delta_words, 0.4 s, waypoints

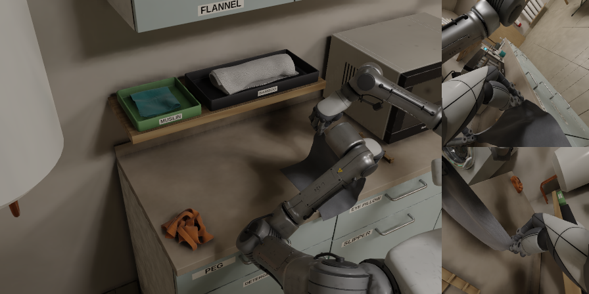R 322 855 1219, -13 93 35, -89 4 -45, 0, tips 19 52 134, 27 59 137, 7 52 136, -12 51 132. L 415 869 1024, 2 95 30, -88 16 -45, 0, tips 18 -48 135, 27 -54 136, 5 -54 136, -11 -52 132. Base. Camera 996, 0 61 80, 100 1 0

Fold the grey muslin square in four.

R left 13 down 8 near 6 tipaway 1 tipright 3t505538478i492473487m498487492r500500500 L left 12 down 7 near 5 tipaway 1 tipright 2 open 1t506459477i491524488m500513492r500500500 B500500500
